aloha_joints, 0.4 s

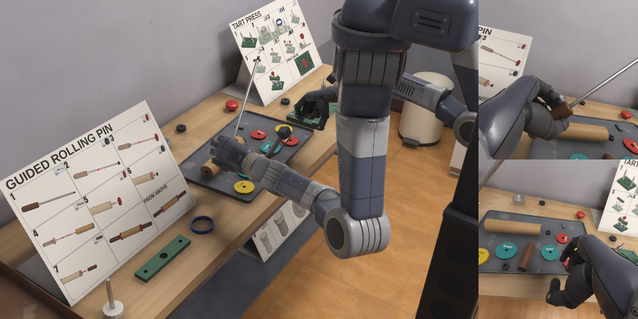R joints -2 -16 6 110 18 -54 11, 409 -157 122, 8 40 -91, 98 -20 0, 19, tips 17 23 106, 17 71 107, 6 43 74, -10 40 66, -22 39 59. L joints -58 -15 30 83 58 17 5, 495 70 136, 61 -62 -49, -79 -46 -41, 20, tips 15 -28 124, 20 -64 126, 4 -63 124, -13 -60 122, -28 -59 109. Torso joints 748. Base. Camera -273 969 904, 52 -64 -57, -77 -64 0
[-1.007, -0.268, 0.519, 1.455, 1.012, 0.300, 0.080, 0.21, 0.015, -0.028, 0.124, 0.020, -0.064, 0.126, 0.004, -0.063, 0.124, -0.013, -0.060, 0.122, -0.028, -0.059, 0.109, -0.034, -0.275, 0.101, 1.912, 0.323, -0.936, 0.194, 0.20, 0.017, 0.023, 0.106, 0.017, 0.071, 0.107, 0.006, 0.043, 0.074, -0.010, 0.040, 0.066, -0.022, 0.039, 0.059, 0.748, 0.000, 0.000, 0.000]

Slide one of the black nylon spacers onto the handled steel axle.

[-1.090, -0.340, 0.366, 1.342, 1.043, 0.752, 0.379, 0.06, 0.017, -0.061, 0.111, 0.020, -0.045, 0.119, 0.005, -0.056, 0.122, -0.012, -0.055, 0.120, -0.028, -0.059, 0.109, -0.103, -0.046, -0.062, 1.808, 0.096, -1.014, 0.488, 0.20, 0.017, 0.023, 0.106, 0.017, 0.071, 0.108, 0.006, 0.043, 0.074, -0.010, 0.041, 0.066, -0.021, 0.039, 0.059, 0.748, 0.000, 0.000, 0.000]
